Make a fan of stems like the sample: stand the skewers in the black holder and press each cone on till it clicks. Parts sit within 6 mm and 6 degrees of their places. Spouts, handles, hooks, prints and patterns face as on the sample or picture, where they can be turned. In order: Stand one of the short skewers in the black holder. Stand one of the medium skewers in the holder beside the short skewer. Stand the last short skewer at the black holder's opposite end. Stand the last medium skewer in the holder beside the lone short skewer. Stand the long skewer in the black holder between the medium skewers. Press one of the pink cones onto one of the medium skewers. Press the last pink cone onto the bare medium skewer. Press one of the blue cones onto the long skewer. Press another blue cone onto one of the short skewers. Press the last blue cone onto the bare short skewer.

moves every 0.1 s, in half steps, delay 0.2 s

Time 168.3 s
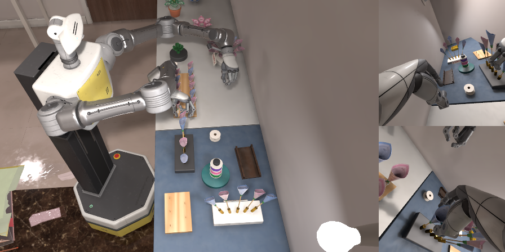C553 R483810497502591459600496496047t513519634i526582635m507582635r489543571e462719445 L537791534487594469460524589005t517464622i518435624m507453580r489456571e459761612

R497498497
hold
Rt500502500i500498500m500498500
Rt501505500i500495500m500495500
Ri500495500m500495500
Rt501504500i500495500m500495500
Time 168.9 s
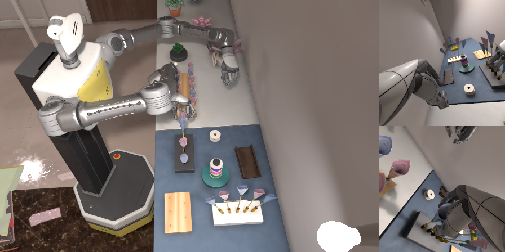C553 R483812496502591459600496496046t513519634i526582635m507582635r489543571e462720444 L537791534487594469460524589005t517464622i518435624m507453580r489456571e459761612

Rt501504500i500495500m500495500
Ri500495500m500495500
Rt501503500i500495500m500495500
Rt501504500i500495500m500495500
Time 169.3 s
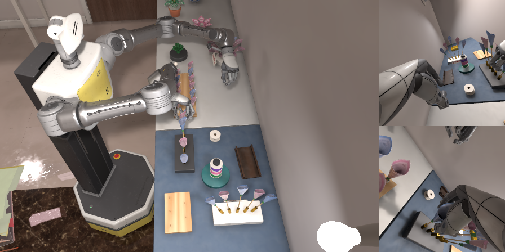C553 R483812496502591459600496496035t514525634i526575636m507575635r489543571e462720444 L537791534487594469460524589005t517464622i518435624m507453580r489456571e459761612

Ri500495500m500495500
Rt501504500i500495500m500495500
Rt501504500i500494500m500495500
Rt501504500i500494500m500495500
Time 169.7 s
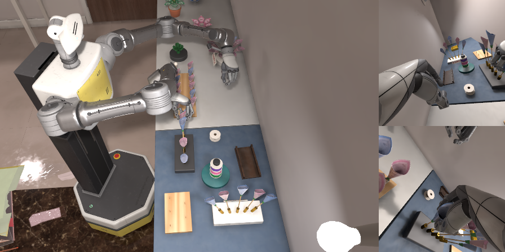C553 R483812496502591459600496496026t515528634i526570636m507570636r489543571e462720444 L537791534487594469460524589005t517464622i518435624m507453580r489456571e459761612

Rt501504500i500494500m500495500
Rt500501500i500498499m500499499
Rt501506498i499497498m500498498r500500499
Rt501512497i499495498m500496498r500500497
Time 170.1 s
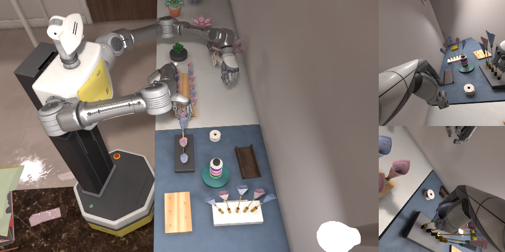C553 R483812496502591459600496496017t515531634i526564636m507564636r489543571e462720444 L537791534487594469460524589005t517464622i518435624m507453580r489456571e459761612

Rt502516496i498493498m500494498
Rt501514496m500494498r500500497
Rt501514496i498491497m500493497r500500497
Rt501514496r500500497
